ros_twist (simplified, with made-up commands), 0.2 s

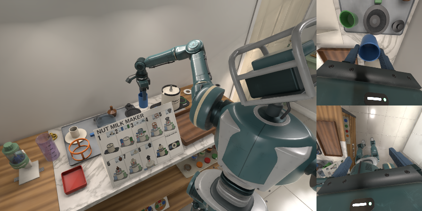R 333 -115 1419, 0 0 -100, 0 -100 0, 110. L 125 672 1064, 0 0 -100, 49 87 0, 56. Base. Camera -530 -31 1734, 59 52 -62, 66 -75 0

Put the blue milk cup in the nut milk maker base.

right_twist: {linear: {x: 0.000, y: 0.000, z: 0.000}, angular: {x: 0.00, y: 0.00, z: 0.00}}
right_gripper: {position: 0.110}
left_twist: {linear: {x: 0.188, y: -0.002, z: -0.009}, angular: {x: -0.01, y: -0.03, z: 0.69}}
left_gripper: {position: 0.051}
cmd_vel: {linear: {x: 0.000, y: 0.000}, angular: {z: 0.00}}
